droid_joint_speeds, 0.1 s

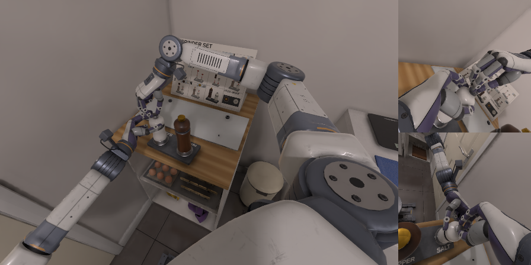R joints 82 49 -74 87 109 -71 -43, 577 -191 1036, 0 0 -100, 22 98 0, 9, tips 15 33 124, 24 59 126, 6 56 123, -10 40 66, -21 39 59. L joints 46 14 -67 86 7 -11 127, 576 -187 995, -3 -100 -9, -100 4 -1, 45, tips 15 -14 124, 24 -72 126, 7 -77 125, -10 -43 56, -22 -42 51. Torso joints 706. Base. Head -37 47. Camera 110 -47 1417, 55 -41 -73, -60 -80 0

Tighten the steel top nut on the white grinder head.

[0.21, 0.23, -0.33, 0.66, -1.11, 0.48, 2.36, 0.89, -0.011, 0.006, 0.001, 0.000, 0.000, 0.000, 0.000, 0.000, 0.000, 0.000, 0.000, 0.000, 0.000, 0.000, 0.000, 0.00, 0.00, 0.00, 0.01, 0.00, -0.01, 0.00, 0.69, 0.000, 0.000, 0.000, 0.000, 0.000, 0.000, 0.000, 0.000, 0.000, 0.000, 0.000, 0.000, 0.000, 0.000, 0.000, -0.002, 0.000, 0.000, 0.00, 0.00, 0.00]
